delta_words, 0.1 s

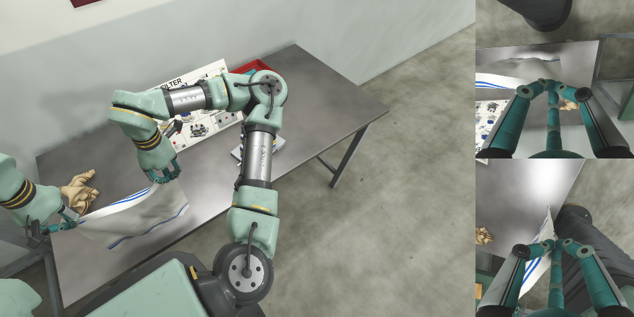R -218 564 341, 0 100 -1, 48 0 -88, 0, tips 0 -8 146, 6 5 146, -4 6 146. L -443 564 213, 0 100 0, -52 0 -86, 0, tips 0 5 147, 8 0 145, -7 -7 146. Base. Camera 913, -4 82 57, 100 5 0

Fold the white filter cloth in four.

R right 27 down 1 near 13 ccw 3 open 45t500531477i464478463m534477463 L right 27 near 24 ccw 3 open 46t500468474i464517466m535523465 B500500500
